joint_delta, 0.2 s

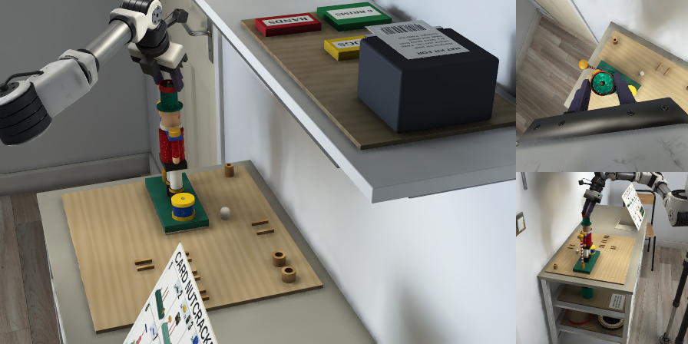R joints 70 102 -73 114 -68 70 4, 722 11 325, 29 42 -86, 69 -72 -11, 42. Torso joints 678. Base. Camera 351 -1685 1044, 28 83 -48, 95 -32 -1

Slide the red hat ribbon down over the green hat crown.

R504514497521469487510499 B500500500
